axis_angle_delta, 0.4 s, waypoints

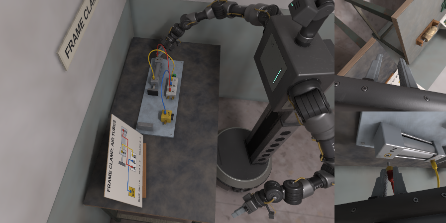R 634 -514 116, 65 32 -68, -44 90 0, 13. L 334 565 138, 70 27 -66, 55 38 74, 34. Base. Camera 677 749 1389, -4 -53 -85, -100 8 0

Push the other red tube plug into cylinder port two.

right position: 0.0 0.1 -0.3; rotation: -0.71 0.35 -0.61 0.1; gripper: 0.0
left position: 0.0 0.0 0.0
base: 0.0 0.0 0.0
